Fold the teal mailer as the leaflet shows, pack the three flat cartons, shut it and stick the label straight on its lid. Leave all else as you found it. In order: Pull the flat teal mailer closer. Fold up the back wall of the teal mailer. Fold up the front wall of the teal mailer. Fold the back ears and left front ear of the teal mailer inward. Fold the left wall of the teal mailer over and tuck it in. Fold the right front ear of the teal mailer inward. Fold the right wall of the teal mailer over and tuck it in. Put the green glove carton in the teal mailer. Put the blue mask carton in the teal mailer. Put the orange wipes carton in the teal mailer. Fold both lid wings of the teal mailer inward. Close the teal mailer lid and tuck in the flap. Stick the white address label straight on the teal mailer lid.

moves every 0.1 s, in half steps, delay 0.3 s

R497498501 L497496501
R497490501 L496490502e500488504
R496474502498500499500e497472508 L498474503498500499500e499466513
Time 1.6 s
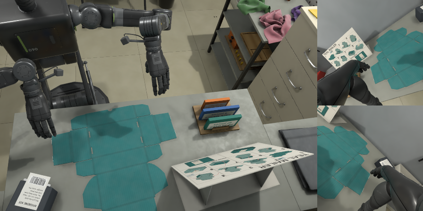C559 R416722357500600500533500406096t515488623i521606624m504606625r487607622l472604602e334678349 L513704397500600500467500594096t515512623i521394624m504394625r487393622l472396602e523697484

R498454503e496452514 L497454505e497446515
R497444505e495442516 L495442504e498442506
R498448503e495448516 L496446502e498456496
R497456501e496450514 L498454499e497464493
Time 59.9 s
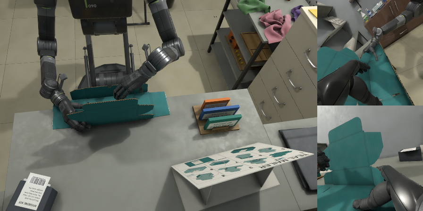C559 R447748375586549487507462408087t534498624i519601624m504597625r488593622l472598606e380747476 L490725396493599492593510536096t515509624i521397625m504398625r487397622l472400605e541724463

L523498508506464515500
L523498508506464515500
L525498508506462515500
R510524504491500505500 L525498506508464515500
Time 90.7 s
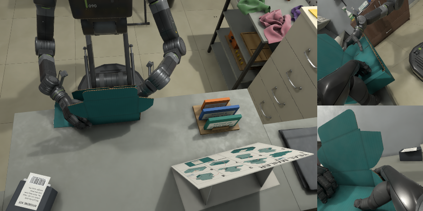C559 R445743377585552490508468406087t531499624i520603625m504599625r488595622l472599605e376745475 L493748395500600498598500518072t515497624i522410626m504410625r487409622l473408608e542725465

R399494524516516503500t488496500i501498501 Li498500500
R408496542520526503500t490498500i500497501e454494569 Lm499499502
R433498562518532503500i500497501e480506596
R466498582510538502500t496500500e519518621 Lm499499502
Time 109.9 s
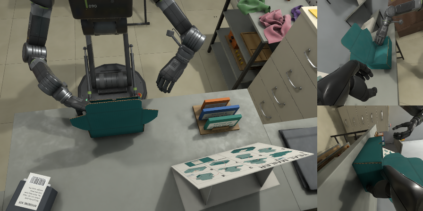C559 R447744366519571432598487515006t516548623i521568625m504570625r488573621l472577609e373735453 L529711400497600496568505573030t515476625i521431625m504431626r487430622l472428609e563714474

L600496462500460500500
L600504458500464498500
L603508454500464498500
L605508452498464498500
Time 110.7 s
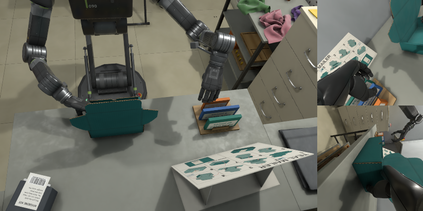C559 R447744365519571432598487514006t516548623i521568625m504570625r488573621l472577609e373735453 L571709385499600495518505598030t515476625i521431625m504431626r487430622l472428609e569705474

L601510452498464498500
L581528463500470498500
L551548476498480498500
L522548487498490498500
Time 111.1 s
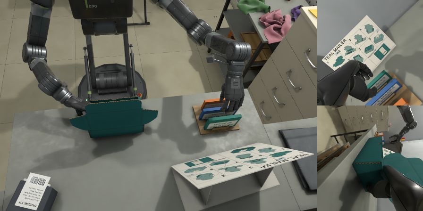C559 R447744365519571432598487514006t516548623i521568625m504570625r488573621l472577609e373735453 L589711376500600495496505600030t515476625i521431625m504431626r487430622l472428609e568700469

Rt499511495i500493498r500498500 L507526495
hold
hold
hold
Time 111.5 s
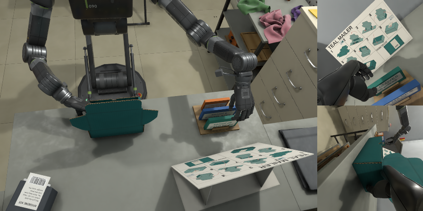C559 R447744365519571432598487514006t516548623i521568625m504570625r488572621l472577609e373735453 L599720372501600495483505598030t515476625i521431625m504431626r487430622l472428609e567698465

hold
hold
L497494504
L495492503
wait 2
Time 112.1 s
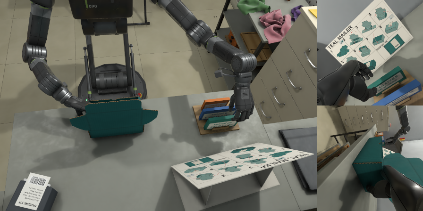C559 R446744365519571432598487514006t516548623i521568625m504570625r488572621l472577609e373735453 L599720372501600494483506598030t515476625i521431625m504431626r487430622l472428609e567698465

hold
Rt499507497i500496499m500498500r500499500 L498516502
Rt500501500i500499500m500499500r500499500 L500532502
Rt500499500i500501500m500501500r500501500l500501500 L500542502
R500496502t500499500i500502500m500502500r500502500l500502500 L500536502
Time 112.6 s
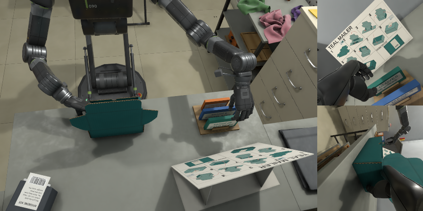C559 R446744365519571432598487514006t516548623i521568625m504570625r488572621l472577609e373735453 L599719372501600494483506598030t515476625i521431625m504431626r487430622l472428609e567698465

R498466502t500498500i500502500m500503500r500503500l500503500 L498528502
R500432502t500498500i500503500m500503500r500503500l500503500 L497522504
R500408502498502500500t500498500m500501500e505480470 L498510502
R499412504t499494500m500499500r500499500l500499500e509480469
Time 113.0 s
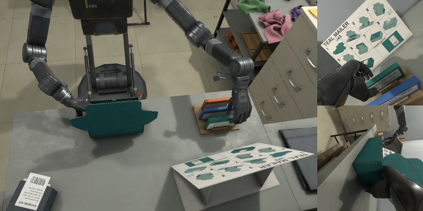C559 R447744365519571432598487514010t516546624i521570625m504572625r488574622l472579609e373735453 L599728372501600495483506598030t515476625i521431625m504431626r487430622l472428609e566702467

R499442504500502500500t499487501i500499500m500498500r500497500l500497500
R498476502t499486501m500497500r500496500l500496500
Ri500497500m500497500r500496500l500496500
Rt500494500i500497500m500496500r500496500l500496500
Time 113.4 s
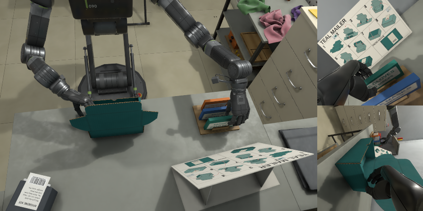C559 R447730366519570431598487514015t516543624i521572625m504573625r488576622l472581609e374732448 L599730372501600494483506598030t515476625i521431625m504431626r487430622l472428609e566702467

Ri500496500m500496500r500496500l500496500
Rr500496500l500496500
Rl500496500
R497496506l500496500 L499496504
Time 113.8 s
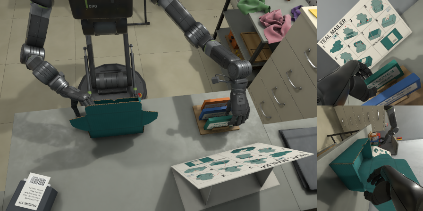C559 R447727366518570431598487513025t515529624i521569625m504569625r488570622l472576609e374731447 L599730372501600494483506598030t515476625i521431625m504431626r487430622l472428609e566703467

Rl500497500
hold
hold
R502494502505508497500t500495500i500504500m500504500r500505500l500504500 Lt500495500i500504500m500505500r500504500l500504500
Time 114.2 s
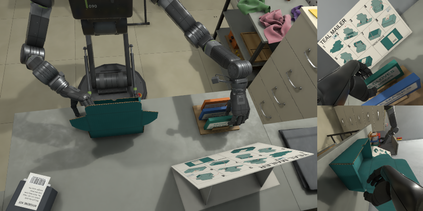C559 R447727366518570431598487513024t515528624i521566625m504567625r488567622l472570609e374731447 L599730372501600494483506598030t515476625i521431625m504431626r487430622l472428609e566702467

R506488503509514495500t500489500i500510500m500510500r500511500l500510500 Lt500494500i500505500m500506500r500506500l500505500
R508484503511518494500t500485500i500515500m500515500r500515500l500513500 Lt500494500i500506500m500506500l500505500
R507484505511518494500t500483500i500517500m500517500r500517500l500517499 Lt500495500i500506500m500506500r500506500l500505500
R511482508513524494500t500482500i500517500m500517500r500516500l501514498 Lt500495500i500506500m500506500r500506500l500505500
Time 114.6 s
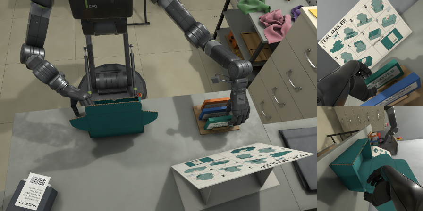C559 R447726366517571432598487511026t515527624i521567625m504567625r488568622l472570609e374731447 L599730372501600494483506598028t515475625i521431626m504432626r487431622l472429609e566703467

R516478513515532492500t500482500i500517500m500517500r500515500l500513497 Lt500495500i500506500m500506500r500506500l501505500
R520476515518536491500t500483499i499514500m500517500r500516500l500512495 Lt500499500i500506500m500501499r500506500l501505500
R517476517518536491500t500487498i499509500m500513500r500514500l499511495 Lt501493498i500503499m500503498l500507500
R516476515517534493500i500505499 Lt501484494i500506497m500505497r500503499l500506500
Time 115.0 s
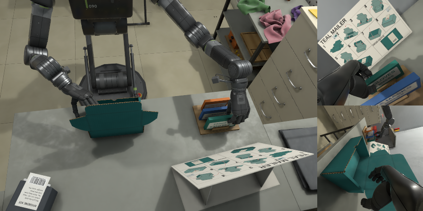C559 R448724367511576436598482496066t515507625i521588625m504588625r488588622l472590609e378732446 L599730372501600494483506598013t515468625i521439626m504440626r487439622l472436609e566703467

R516478515517534493500i500504499l500503498e530490481 Lt502475491i499509496m501506498r500504498
R518476515517536493500e511478471 Lt503474490i499510496m501506498r501504498
R516478515518536491500e511474469 L498494502i499510496
R516476515518536491500e515472468 L498484500
